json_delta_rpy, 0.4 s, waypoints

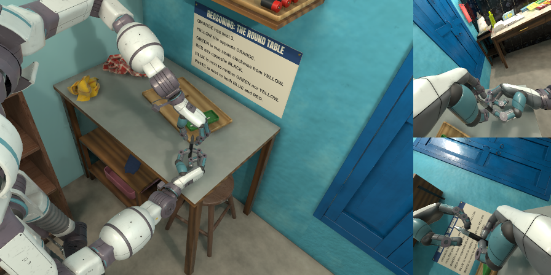R 570 193 105, 14 96 25, 99 -14 2, 0, tips 27 43 134, 27 69 136, 8 56 79. L 568 190 173, 0 0 -100, -90 43 0, 27, tips 21 -34 153, 34 -82 154, 9 -82 154. Base. Camera 368 -681 1110, 20 67 -72, 98 -20 8

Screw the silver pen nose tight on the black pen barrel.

{"right": {"position": {"x": -0.3, "y": 0.0, "z": 0.4}, "thumb": {"thumb_x": 2.8, "thumb_y": 16.4, "thumb_z": -8.2}, "index": {"index_x": 3.8, "index_y": -16.0, "index_z": -10.8}, "middle": {"middle_x": 0.0, "middle_y": 0.0, "middle_z": -0.1}}, "left": {"position": {"x": 0.0, "y": -0.1, "z": -0.3}, "rotation": {"roll": 0.0, "pitch": 0.1, "yaw": 2.2}, "grip": 0.14, "thumb": {"thumb_x": 0.1, "thumb_y": -5.3, "thumb_z": 0.0}, "index": {"index_x": 0.0, "index_y": 6.4, "index_z": 0.0}, "middle": {"middle_x": 0.0, "middle_y": 6.5, "middle_z": 0.0}}, "base": {"forward": -0.1, "left": 0.1, "turn_left": 0.0}}
